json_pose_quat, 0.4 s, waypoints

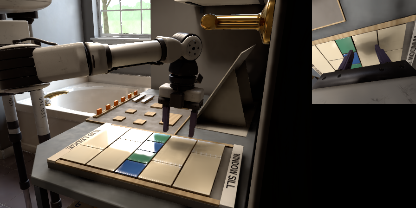R 758 199 69, -4 -1 -100, 97 22 -5, 63. Base. Camera 1070 -339 339, -56 77 -30, 81 58 0
{"arm": {"position": [0.758, 0.199, 0.069], "rotation": [0.013, -0.623, -0.781, 0.020], "gripper": 0.063}, "base": [0.000, 0.000, 0.000]}

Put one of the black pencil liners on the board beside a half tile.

{"arm": {"position": [0.680, 0.264, 0.070], "rotation": [0.011, -0.624, -0.781, 0.015], "gripper": 0.056}}
